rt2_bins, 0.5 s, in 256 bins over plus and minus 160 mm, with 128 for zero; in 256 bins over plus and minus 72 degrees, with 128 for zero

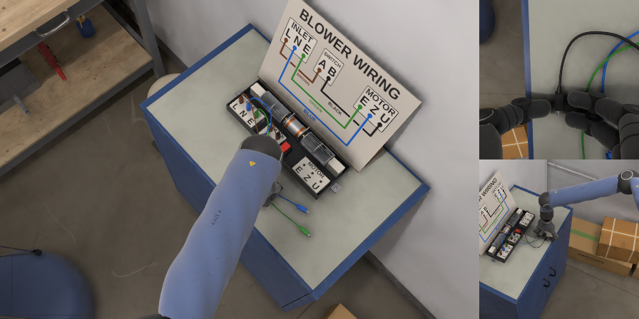R 810 -564 4, 0 0 -100, 98 -19 0, 20, tips 0 -23 159, 15 20 160, -15 19 160. Base. Camera 536 -736 1184, 28 23 -93, 64 -77 0

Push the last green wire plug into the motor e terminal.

0 128 127 137 128 128 128 220 128 128 128 128 128 128 128 128 128 128 128 128
